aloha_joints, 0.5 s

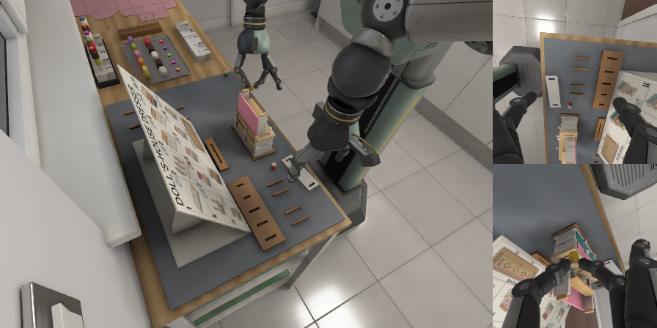R joints 114 45 -117 135 -52 -2 23, 418 -97 952, 15 33 -93, -91 42 0, 8, tips 0 -14 145, 23 83 143, 0 12 147, -23 79 145. L joints 134 47 -131 121 -70 21 -22, 458 266 1011, 0 0 -100, 100 1 0, 106, tips 0 63 145, 23 -102 129, 0 -61 147, -23 -103 129. Torso joints 717. Base. Camera 761 483 1471, -30 -50 -81, -89 46 5
[2.347, 0.817, -2.290, 2.113, -1.220, 0.370, -0.386, 0.84, 0.000, 0.063, 0.145, 0.023, -0.102, 0.129, 0.000, -0.061, 0.147, -0.023, -0.103, 0.129, 1.992, 0.787, -2.036, 2.359, -0.912, -0.044, 0.395, 0.07, 0.000, -0.014, 0.145, 0.023, 0.083, 0.143, 0.000, 0.012, 0.147, -0.023, 0.079, 0.145, 0.717, 0.000, 0.000, 0.000]

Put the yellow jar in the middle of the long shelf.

[2.347, 0.817, -2.289, 2.113, -1.219, 0.369, -0.385, 0.84, 0.000, 0.063, 0.145, 0.023, -0.102, 0.129, 0.000, -0.060, 0.147, -0.023, -0.103, 0.129, 2.057, 0.476, -1.915, 2.342, -1.012, -0.137, 1.121, 0.00, 0.000, -0.008, 0.142, 0.023, 0.088, 0.140, 0.000, 0.002, 0.143, -0.023, 0.079, 0.145, 0.718, 0.000, 0.000, 0.000]
